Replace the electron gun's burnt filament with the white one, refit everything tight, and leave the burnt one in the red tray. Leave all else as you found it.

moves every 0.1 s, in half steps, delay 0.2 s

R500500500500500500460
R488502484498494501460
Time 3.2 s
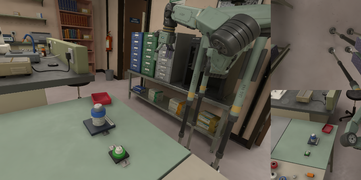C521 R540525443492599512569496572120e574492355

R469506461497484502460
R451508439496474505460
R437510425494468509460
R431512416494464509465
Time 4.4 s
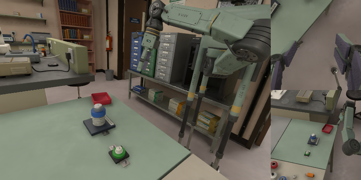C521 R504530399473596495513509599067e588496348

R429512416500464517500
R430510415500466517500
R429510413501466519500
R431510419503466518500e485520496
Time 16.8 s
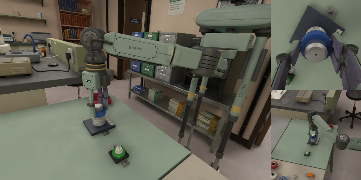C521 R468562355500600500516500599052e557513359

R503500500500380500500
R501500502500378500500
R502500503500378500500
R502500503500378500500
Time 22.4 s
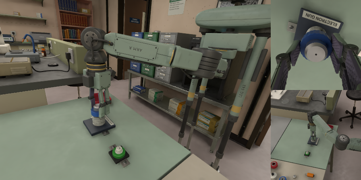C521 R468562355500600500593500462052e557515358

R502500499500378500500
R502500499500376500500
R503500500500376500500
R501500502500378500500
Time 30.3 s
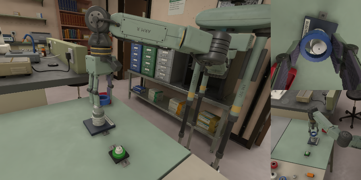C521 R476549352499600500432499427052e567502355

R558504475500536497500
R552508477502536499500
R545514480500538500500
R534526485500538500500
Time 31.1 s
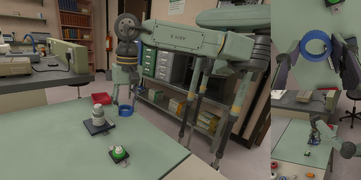C521 R495556343499600500404500473052e586507345

R503562500500534500500
R500560500501528502500
R500554500500520500500
R500540500500510500500
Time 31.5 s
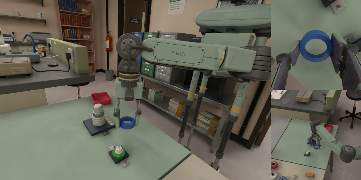C521 R496568343500600500400500499052e587513343

R500526500e502522496
R500512500
hold
R500500500
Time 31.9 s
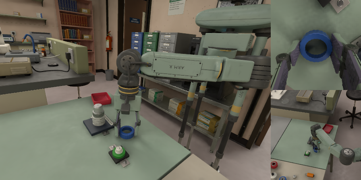C521 R496576343500600500400500506052e587518342

hold
R500500500500500500514
hold
hold
hold
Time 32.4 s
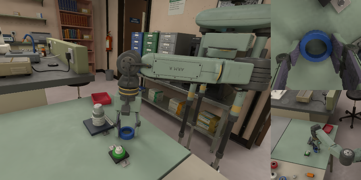C521 R496576343500600500400500506053e587518342

hold
hold
R500496500
R500476500
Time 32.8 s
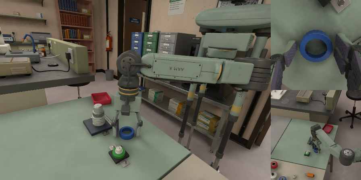C521 R496576343500600500400500506066e587518342

R499454498498504501500
R500442500495514506500
R500444500494526512500
R499444498492532513500
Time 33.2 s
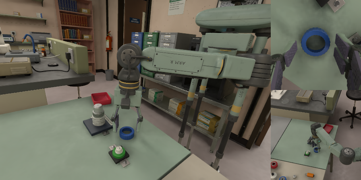C521 R496570343499600499400499508066e587515342

R497446500489534513500
R494450502489534513500
R488454504489532513500
R483462507488532511500
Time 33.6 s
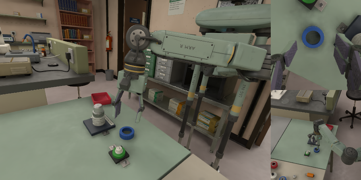C521 R496557343487599493407490535066e593509342

R477468512487532512483
R469476515485532511500
R465482516484532512500
R458488521484532512500
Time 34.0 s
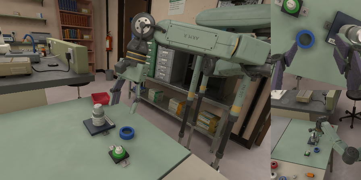C521 R491549345477597488419487557059e593506342

R455494523483532510500
R452498525482530509500
R450500527482530509500
R449498525482530509500
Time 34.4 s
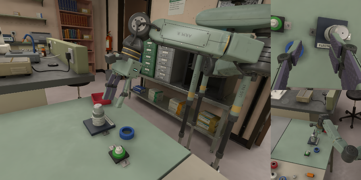C521 R481548350466593483435491576049e589506344

R451502524482530509500
R460520520484524509500
R473540515489516505500
R488548507
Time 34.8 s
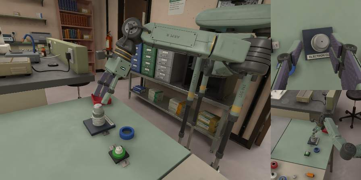C521 R471549355457588479453498588049e584507345

R495546504498502501500
R500528500
hold
hold
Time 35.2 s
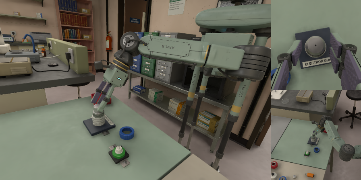C521 R469558356455587478456500590049e583511345

hold
R500500500500500500460
R500500500500500500460
R500500500500500500460
R500500500500500500460
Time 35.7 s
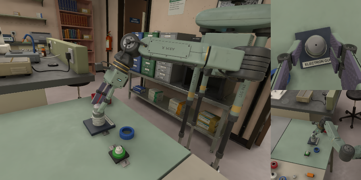C521 R469558356455587478456500590047e583511344

R500500500500500500463
hold
hold
hold
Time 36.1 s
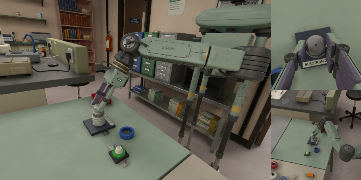C521 R469558356455587478456500590033e583511344

R500496500
R500480500
R501460502
R515452511
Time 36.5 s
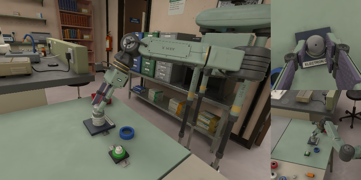C521 R469557356455587478456500590033e583510344

R534456522
R559474536
R577494548500502500500
R578522549e554506485
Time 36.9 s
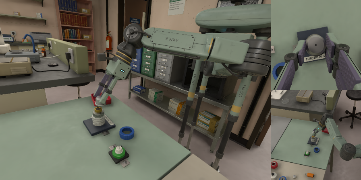C521 R474548359455586478456500590033e589505344

R569546546e544520485
R545574531502502499500
R523592515
R508588504
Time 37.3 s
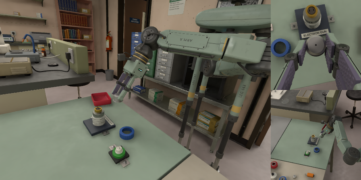C521 R490554369454586478457500590033e598509341

R503572500
R501550502
R501528502
R501512502
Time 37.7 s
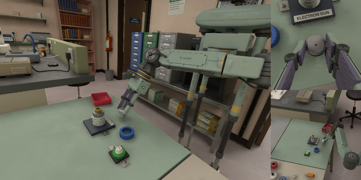C521 R491570370454586479457500590033e599515340

R500502500
hold
hold
R500502500500502500513
hold
